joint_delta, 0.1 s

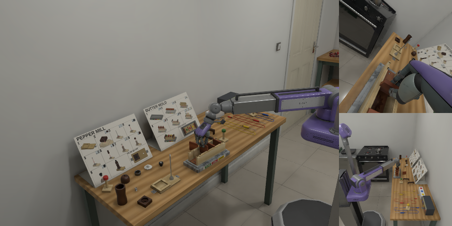R joints -46 89 229 19 -60 -36, 552 613 979, -1 -6 -100, 23 97 -6, 5, tips 14 36 123, 22 55 121, 4 58 123, -8 31 78, -18 32 71. Torso joints 699. Base. Camera -353 1833 1865, 63 -66 -40, -74 -67 -5

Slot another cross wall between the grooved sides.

R500487500502513495495t502514494i499492498m500495498r500500500l500500500 B500500500
